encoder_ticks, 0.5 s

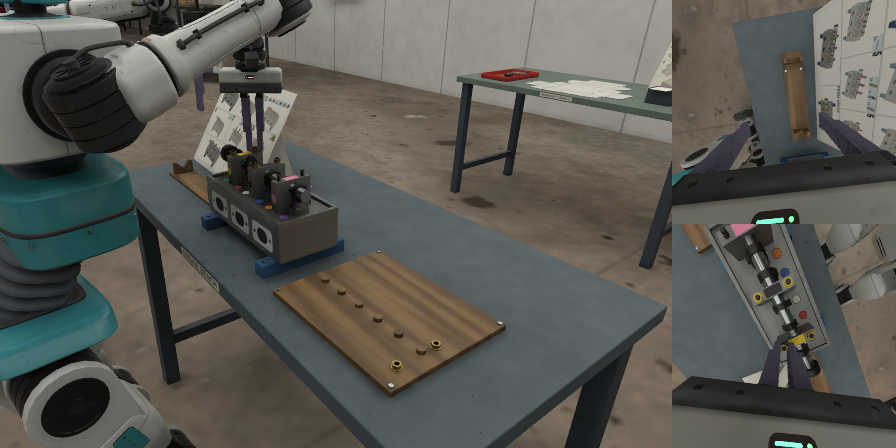R joints 112 2 -109 74 -63 80 19, 475 32 178, -1 0 -100, -74 68 0, 12. L joints 105 62 -90 102 -80 101 -57, 443 324 215, 0 0 -100, 99 -15 0, 128. Torso joints 359. Base. Camera -178 -865 504, 65 63 -43, 70 -71 1
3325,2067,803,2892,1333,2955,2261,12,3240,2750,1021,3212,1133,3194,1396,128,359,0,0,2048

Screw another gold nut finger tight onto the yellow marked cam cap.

3394,2039,703,2896,1437,2888,2984,7,3242,2749,1021,3211,1134,3196,1396,128,358,0,0,2048
